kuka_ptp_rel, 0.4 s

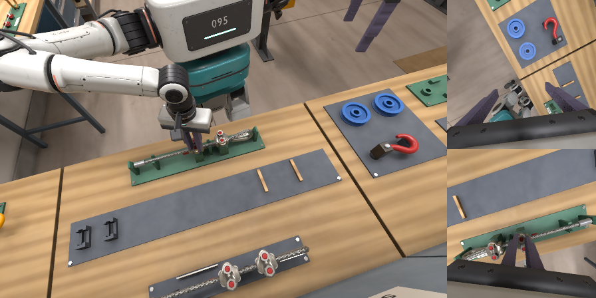R joints 124 48 -120 128 -74 74 106, 345 -190 91, 0 0 -100, -55 -84 0, 19. L joints 144 66 -105 110 -56 115 -70, 326 327 300, 0 0 -100, 88 -47 0, 128. Torso joints 343. Base. Camera 683 -216 646, -46 16 -87, 42 91 -5

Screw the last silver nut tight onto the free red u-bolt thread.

R: PTP_REL {A1 0.01, A2 -0.03, A3 -0.02, A4 0.03, A5 -0.03, A6 0.00, A7 2.34}
R: GRIP(28.5)
